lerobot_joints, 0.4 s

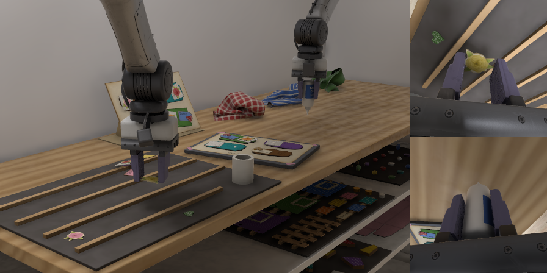R joints 18 65 -103 115 8 -49 -23, 93 -334 109, 0 0 -100, -92 -39 0, 31. L joints -29 66 -53 106 10 -38 4, 42 408 85, -1 1 -100, 90 44 0, 35. Torso joints 739. Base. Camera -656 1204 441, 57 -78 -26, -81 -59 0
{"right_j1.pos": 17.6, "right_j2.pos": 64.9, "right_j3.pos": -102.8, "right_j4.pos": 115.1, "right_j5.pos": 7.9, "right_j6.pos": -49.3, "right_j7.pos": -22.8, "right_grip.pos": 33, "left_j1.pos": -28.5, "left_j2.pos": 66.0, "left_j3.pos": -52.9, "left_j4.pos": 106.1, "left_j5.pos": 10.2, "left_j6.pos": -38.0, "left_j7.pos": 3.5, "left_grip.pos": 37, "t1.pos": 739.5, "forward.pos": 0.0, "left.pos": 0.0, "turn_left.pos": 0.0}

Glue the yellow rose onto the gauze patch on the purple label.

{"right_j1.pos": 17.7, "right_j2.pos": 65.0, "right_j3.pos": -102.8, "right_j4.pos": 115.1, "right_j5.pos": 8.0, "right_j6.pos": -49.3, "right_j7.pos": -22.9, "right_grip.pos": 30, "left_j1.pos": -25.5, "left_j2.pos": 50.7, "left_j3.pos": -53.8, "left_j4.pos": 113.8, "left_j5.pos": 5.0, "left_j6.pos": -59.2, "left_j7.pos": 5.9, "left_grip.pos": 35, "t1.pos": 739.5, "forward.pos": 0.0, "left.pos": 0.1, "turn_left.pos": 0.0}
